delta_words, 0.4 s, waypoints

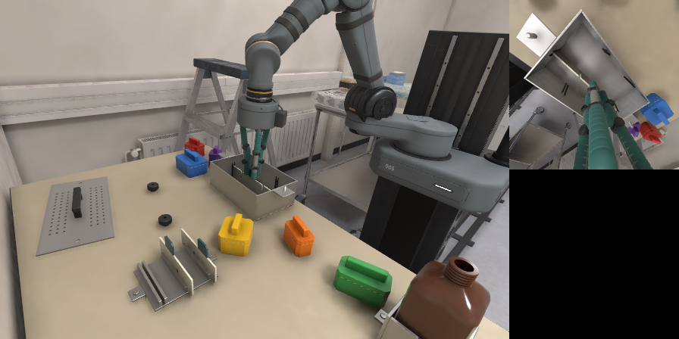R 19 342 667, -1 100 2, -78 1 -63, 20. Base. Camera 409, 3 45 89, 100 -7 0

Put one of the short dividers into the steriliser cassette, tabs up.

R left 10 up 30 near 40 tipaway 0 open 5 B500500500
